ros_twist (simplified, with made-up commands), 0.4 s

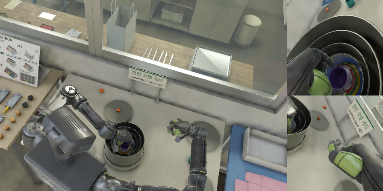R 520 -288 251, 0 0 -100, 50 87 0, 3, tips 53 88 73, 21 83 125, 4 128 120, -13 80 122, -35 119 90. L 380 -48 84, 0 -1 -100, -82 57 0, 32, tips 15 -15 124, 15 -78 125, 6 -45 63, -10 -43 56, -22 -42 51. Base. Camera -200 -408 1441, 56 27 -78, 55 -83 9

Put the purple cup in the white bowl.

right_twist: {linear: {x: 0.000, y: 0.000, z: 0.000}, angular: {x: 0.00, y: 0.00, z: 0.00}}
right_gripper: {position: 0.003}
right_thumb: {thumb_x: 0.000, thumb_y: 0.000, thumb_z: 0.000}
right_index: {index_x: 0.000, index_y: 0.000, index_z: 0.000}
right_middle: {middle_x: 0.000, middle_y: 0.000, middle_z: 0.000}
right_ring: {ring_x: 0.000, ring_y: 0.000, ring_z: 0.000}
right_little: {little_x: 0.000, little_y: 0.000, little_z: 0.000}
left_twist: {linear: {x: 0.001, y: 0.000, z: -0.010}, angular: {x: 0.00, y: 0.00, z: 0.00}}
left_gripper: {position: 0.016}
left_thumb: {thumb_x: 0.000, thumb_y: 0.008, thumb_z: 0.001}
left_index: {index_x: -0.001, index_y: -0.008, index_z: 0.001}
left_middle: {middle_x: 0.000, middle_y: 0.000, middle_z: 0.000}
left_ring: {ring_x: 0.000, ring_y: 0.000, ring_z: 0.000}
left_little: {little_x: 0.000, little_y: 0.000, little_z: 0.000}
cmd_vel: {linear: {x: 0.000, y: 0.000}, angular: {z: 0.000}}
